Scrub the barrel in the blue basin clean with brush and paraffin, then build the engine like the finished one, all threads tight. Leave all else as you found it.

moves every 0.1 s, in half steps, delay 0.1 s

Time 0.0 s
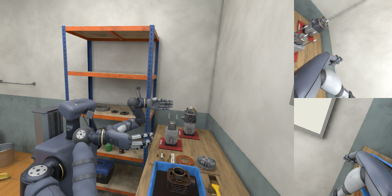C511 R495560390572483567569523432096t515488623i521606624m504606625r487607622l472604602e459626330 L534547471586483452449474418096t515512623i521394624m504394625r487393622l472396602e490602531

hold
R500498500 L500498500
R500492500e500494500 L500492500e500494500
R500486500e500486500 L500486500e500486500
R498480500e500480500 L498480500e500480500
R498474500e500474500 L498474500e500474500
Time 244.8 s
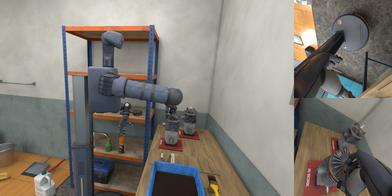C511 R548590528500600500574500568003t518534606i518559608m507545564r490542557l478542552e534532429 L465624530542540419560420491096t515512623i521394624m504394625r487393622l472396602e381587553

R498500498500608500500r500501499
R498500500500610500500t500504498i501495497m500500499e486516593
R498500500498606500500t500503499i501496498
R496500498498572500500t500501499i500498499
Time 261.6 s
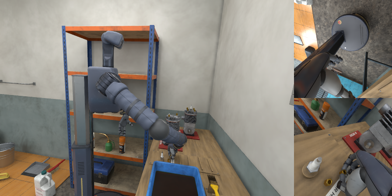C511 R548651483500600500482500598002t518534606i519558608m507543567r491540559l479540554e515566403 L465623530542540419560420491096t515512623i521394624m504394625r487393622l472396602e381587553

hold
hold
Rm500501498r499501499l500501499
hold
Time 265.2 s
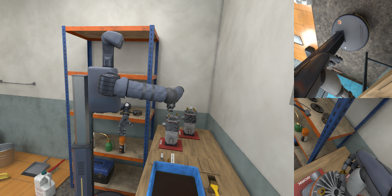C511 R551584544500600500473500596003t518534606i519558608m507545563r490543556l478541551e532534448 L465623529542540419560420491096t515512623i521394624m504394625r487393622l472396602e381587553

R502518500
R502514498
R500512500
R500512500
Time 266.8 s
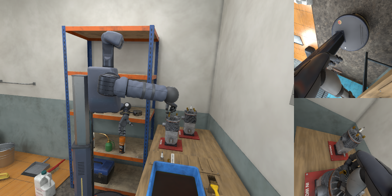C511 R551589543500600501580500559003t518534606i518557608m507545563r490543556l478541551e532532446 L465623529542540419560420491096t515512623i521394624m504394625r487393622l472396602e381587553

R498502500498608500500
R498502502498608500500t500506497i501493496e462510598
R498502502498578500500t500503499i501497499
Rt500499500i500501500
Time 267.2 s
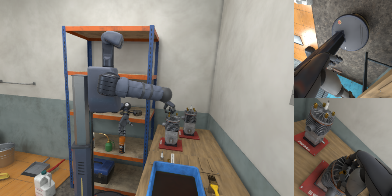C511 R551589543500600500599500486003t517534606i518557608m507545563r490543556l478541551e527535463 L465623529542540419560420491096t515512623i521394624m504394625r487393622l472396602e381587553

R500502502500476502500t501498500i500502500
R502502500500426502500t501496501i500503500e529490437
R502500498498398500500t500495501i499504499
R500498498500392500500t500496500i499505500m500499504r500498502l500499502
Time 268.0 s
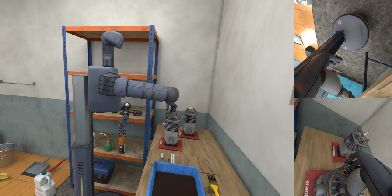C511 R551589543500600499560501580010t518529606i518565608m507543571r490541561l479539555e532532445 L465623530542540419560420491096t515512623i521394624m504394625r487393622l472396602e381587553

R502498500502426502500r500500502l500500503
R502498502502428502500t500505500i501495500m500500502r500499504l500500502
R500500502500428500500
R498500502500426500500i500495500
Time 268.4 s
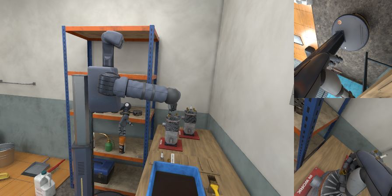C511 R551589544500600500508500600006t518532607i518562608m507543574r490540565l479539559e533533442 L465623529542540419560420491096t515512623i521394624m504394625r487393622l472396602e381586553

R498500502502440500500t500499499i500499499
R498500502502468500500t500501498i500498498m500500498r500500498l500500499
R500500500500504500500t500504497i500497497m500500497r500500497l501500497
R502500498498544500500i500496498m500500497r500500497e509480470
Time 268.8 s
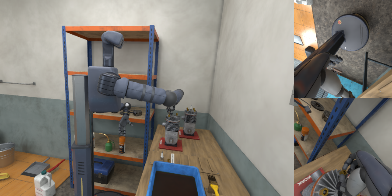C511 R551589544500600501474499596004t518532606i518559607m507543574r490540565l479539559e531538448 L465624530542540419560420492096t515512623i521394624m504394625r487393622l472396602e381586553

R502498498498568498500t500505498m500500497r500500497l501501497
R500498498500574498500t501506498i501494499m500500497r500500497e509474472
R498500500502574500500i501494498m500500497r500500497l500500498e501504482
R498500500500574502500t500506497i501493497m500500497r500500497l500500498
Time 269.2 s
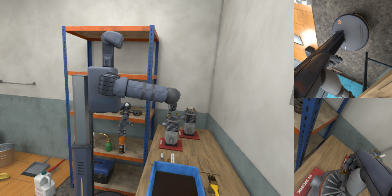C511 R551589544501600500523500597002t518534606i518558607m507543569r490540561l479540555e533533442 L465623530542540419560420491096t515512623i521394624m504394625r487393622l472396602e381587553

R498500500500580502500i501494497m500500497l500500498
R498500500500588500500t500506498i501495498m500500497r500501498l500501498
R498500500498596500500t500505498i501496498m500500497l500501498
R498500500498604500500t501504498r499501498
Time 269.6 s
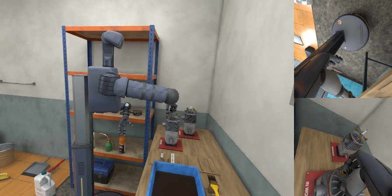C511 R551589543500600501576500566002t517534606i518558607m507543565r491540558l479541552e532534444 L465623529542540419560420491096t515512623i521394624m504394625r487393622l472396602e381587553

R498500502498608500500i501497498m500501498r499501499l500501499e476506587
R498500502498610500500t500503499m500501500r499502500
R498500502498594500500t500502499i500498499r500501500
R500500502498552500500t500501500i499500500m500499501r500499500l500499500
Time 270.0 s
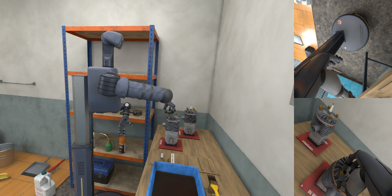C511 R551589543500600501600500492003t517533607i519558607m507544564r490542557l478542551e527536461 L465623529542540419560420491096t515512623i521394624m504394625r487393622l472396602e381587553

R500502500498500500500t501499500i500501501m500499500
R502502498498444502500t501497500i500503500e522488455
R502502496498406502500t501496500i500504500
R500500496500392502500t500496500e532490409
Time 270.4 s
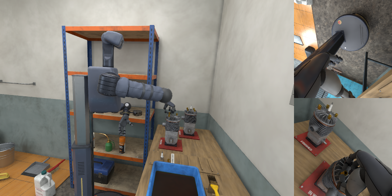C511 R551589544500600500600500507006t518531607i519560608m507543564r490541557l478541551e527536463 L465623530542540419560420492096t515512623i521394624m504394625r487393622l472396602e381587553

R500500498500392502500
R500500502500398500500t500500499i500502500m500500505r500500503l501500501e515492433
R500500502502404500500t500501500i499502500m500500506r500499504l501499505e512480451
R500500502502414502500m500500506r500501505
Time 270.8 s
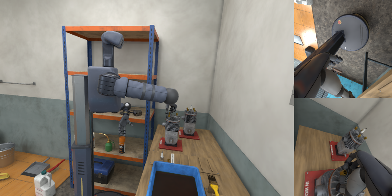C511 R551589544500600499565500576010t518529606i518563608m507543567r490540559l478541552e532534446 L465623529542540419560420491096t515512623i521394624m504394625r487393622l472396602e381587553

R502498500502424502500m499500505r500500505l500499503
R500498500502428502500t500504500i501496500m499500505r500500505l500499504
R500500500500426500500t500505500i501495500
R500500502500424500500
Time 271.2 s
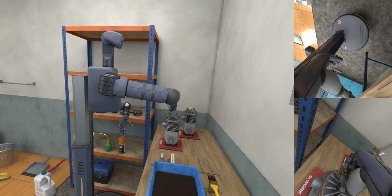C511 R551589544500600500513500599007t518531607i518563608m506543574r490540565l478539558e533534442 L465623529542540419560420491096t515512623i521394624m504394625r487393622l472396602e381587553

R498500502502432500500t500499500i499500500
R498500502502458500500t500500499i500498499m500501499r500500499
R500500500500492500500t501503497i501496497m501500497r500500497l501501498
R500500498498532500500t500506497i501494497l501501497
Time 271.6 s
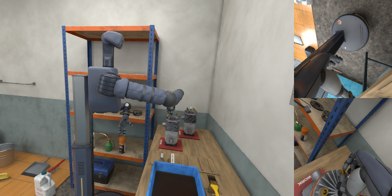C511 R551589544499600500474499597005t518532606i518560607m506543574r490540565l478539559e531539448 L465624530542540419560420492096t515512623i521394624m504394625r487393622l472396602e381587553

R500500498498560498500m500500497r500500497e513470467
R500500498500570498500t501506498i501494498m500500497r500500497l501500498
R498500498502572500500t501506498m500500497r500500497l500500498e503498476
R498500500500574502500m500500497r500500497l500500498e494536492
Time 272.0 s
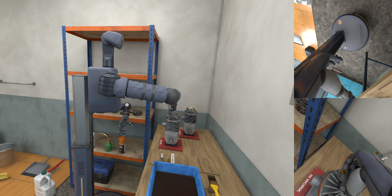C511 R551589544501600500517500599002t518534606i519559607m506543570r490540562l479540556e533534443 L465623529542540419560420491096t515512623i521394624m504394625r487393622l472396602e381587553

R498500500500580502500m500500497r500500497l500500498e488552509
R498500500500590500500m500500497l500501498e485548529
R498500500498600500500m500500497r500501498l500501498
R498500502498606500500t500505498i500495498m500500497r500501498l500501498e483510569
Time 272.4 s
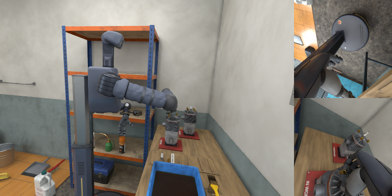C511 R551589543499600500572500569002t518534606i519558607m507543566r490540558l479540553e531542444 L465623529542540419560420491096t515512623i521394624m504394625r487393622l472396602e381587553

R498500502498610500500m500501498e482484585
R498500502498610500500t501504498i501496498r500501499l500501499e474480595
R498500502498600498500t501503499i501497499e470476593
R498500502498560500500t500501499i500499499
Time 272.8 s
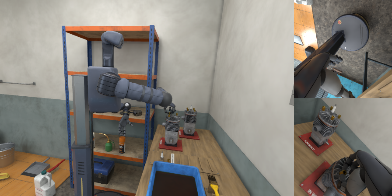C511 R551589543500600501600500496003t517533606i518558607m507544563r490542557l478541551e526542460 L465623529542540419560420491096t515512623i521394624m504394625r487393622l472396602e381587553

R500500502498510500500t500499500i500501500m500499501r500499501l500499501
R502502498498454502500t500497500i499502499e520488461
R502502496498412502500t500496501i499504500
R502500496500396500500t500496501
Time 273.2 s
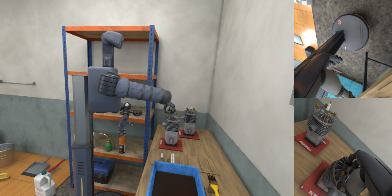C511 R551589544500600500600500504005t517531606i518560607m507543564r490541557l478541552e526539463 L465624530542540419560420492096t515512623i521394624m504394625r487393622l472396602e381587553

R500500498500392500500t500498499i499503500m500500501r500500501e526488415
R500500500500392500500t501500499i500502500m500500505r500500502l500500502
R500500502500396502500m500500506r500501505l501499505e512486443
R500498502502408502500m500500506r500500504
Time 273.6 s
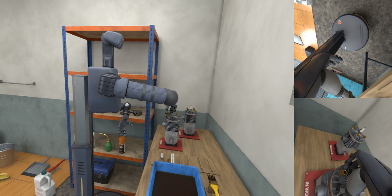C511 R551589543500600499567500574009t517529606i518564607m507543567r490541559l478540553e532536446 L465623529542540419560420491096t515512623i521394624m504394625r487393622l472396602e381587553

R502496502502418500500m500500505l500500503
R500500500502424500500t500505500i500496500m500500504r500499504l500499503
R500500500500426502500
R500500502500424500500i501496500
